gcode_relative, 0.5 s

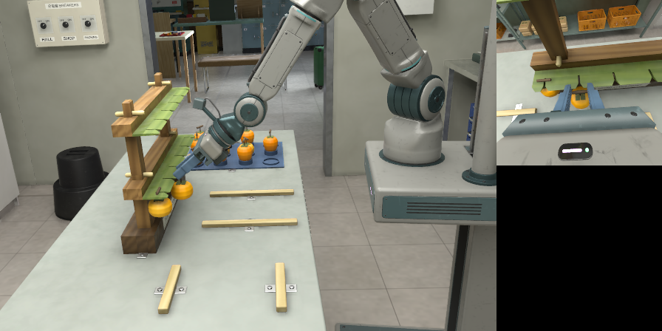R 620 229 160, 77 9 -64, 11 -99 0, 30. Base. Camera 280 1264 581, 16 -92 -36, -99 -15 -5

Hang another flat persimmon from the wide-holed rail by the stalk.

G91 G1 X30.0 Y4.3 Z-1.6 A0.0 B0.0 C0.5 S30.0
